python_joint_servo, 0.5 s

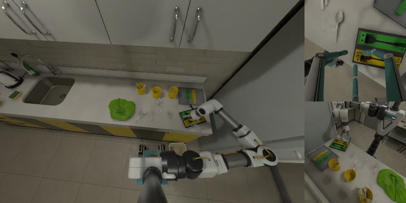R joints 68 89 -68 122 -88 82 -53, 368 -333 91, 7 13 -99, -6 -99 -13, 57, tips 0 -35 200, 30 18 199, -30 18 200. Torso joints 378. Base. Camera 60 -11 1005, 49 0 -87, 0 -100 -1
arm.servo_j([1.186, 1.550, -1.182, 2.130, -1.528, 1.430, -0.928])
arm.gripper.move(0.057)
arm.move_thumb(0.000, -0.035, 0.200)
arm.move_index(0.030, 0.018, 0.199)
arm.move_middle(-0.030, 0.018, 0.200)
torso.move(0.378)
base.move(0.000, 0.000, 0.000)

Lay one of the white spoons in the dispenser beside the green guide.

arm.servo_j([1.320, 1.415, -1.241, 2.277, -1.717, 1.496, 0.266])
arm.move_index(0.031, 0.017, 0.199)
